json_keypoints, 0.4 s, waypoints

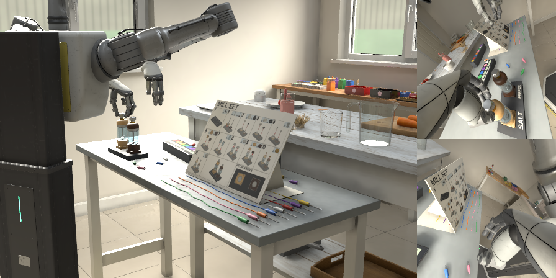R 366 -181 262, 0 0 -100, -79 -62 0, 38, tips 14 23 134, 25 78 135, 7 78 135, -11 43 71. L 530 85 171, 0 2 -100, -10 99 2, 30, tips 15 -28 134, 26 -74 135, 6 -74 135, -11 -44 69. Base. Camera -1281 -1116 529, 89 39 -22, 40 -92 0
{"right": {"points": [365.7, -180.7, 382.5, 389.0, -162.9, 262.6, 343.4, -198.7, 262.4], "thumb": [14.1, 23.4, 133.8], "index": [25.1, 77.8, 134.9], "middle": [7.1, 77.5, 135.0], "ring": [-11.0, 43.2, 71.1]}, "left": {"points": [530.1, 83.4, 290.6, 527.4, 110.2, 171.0, 532.4, 60.3, 170.2], "thumb": [14.8, -27.5, 134.4], "index": [25.8, -73.6, 135.4], "middle": [6.3, -74.1, 135.2], "ring": [-10.7, -43.5, 69.4]}, "base": [0.0, 0.0, 0.000]}

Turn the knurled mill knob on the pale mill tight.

{"right": {"points": [366.1, -179.9, 382.5, 390.0, -161.8, 262.5, 343.3, -198.3, 262.4], "thumb": [14.0, 22.6, 133.8], "index": [25.4, 78.0, 134.9], "ring": [-11.1, 43.9, 70.7]}, "left": {"points": [529.2, 84.3, 290.7, 511.6, 102.0, 170.9, 546.0, 67.6, 170.6], "thumb": [14.9, -27.8, 134.4], "index": [25.8, -73.1, 135.4], "middle": [6.3, -73.6, 135.2], "ring": [-10.7, -43.6, 70.3]}, "base": [0.0, 0.1, 0.000]}
